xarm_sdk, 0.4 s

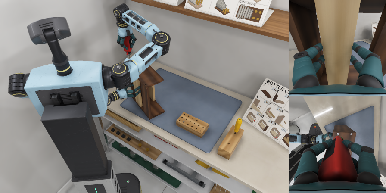R 475 -254 448, 0 -3 -100, 49 -87 2, 20, tips 20 -17 129, 19 19 129, -19 15 129, -19 -16 129. L 386 -275 189, 46 -89 0, -89 -46 0, 62, tips 19 38 130, 19 -40 131, -19 -40 131, -19 38 131. Base. Camera -820 -357 1291, 71 2 -71, -5 -100 -8
right.set_servo_cartesian([474.7, -253.7, 447.6, 178.8, 0.9, 29.5])
right.set_gripper_position(150)
right.move_thumb(20.2, -17.2, 128.7)
right.move_index(18.6, 18.7, 129.5)
right.move_middle(-18.6, 15.0, 128.8)
right.move_ring(-18.6, -15.9, 129.2)
left.set_servo_cartesian([386.4, -275.3, 189.5, -111.2, -89.8, -131.6])
left.set_gripper_position(475)
left.move_thumb(19.0, 38.3, 130.5)
left.move_index(18.6, -40.3, 131.2)
left.move_middle(-18.6, -40.2, 131.3)
left.move_ring(-18.6, 38.4, 131.0)
base.move(0.0, 0.0, 0.0)

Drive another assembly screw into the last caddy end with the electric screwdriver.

right.set_servo_cartesian([476.3, -256.4, 438.0, 179.1, 0.9, 48.8])
right.set_gripper_position(35)
right.move_thumb(18.4, 13.8, 110.6)
right.move_index(18.6, -27.3, 95.5)
right.move_middle(-18.6, -27.5, 95.3)
right.move_ring(-18.6, 27.6, 95.2)
left.set_servo_cartesian([388.2, -278.4, 190.0, -116.9, -89.9, -125.9])
left.set_gripper_position(365)
left.move_thumb(19.0, 0.3, 119.5)
left.move_index(17.6, 16.7, 103.2)
left.move_middle(-19.6, 15.7, 104.4)
left.move_ring(-19.6, -16.6, 105.0)
base.move(0.0, -0.1, 0.0)
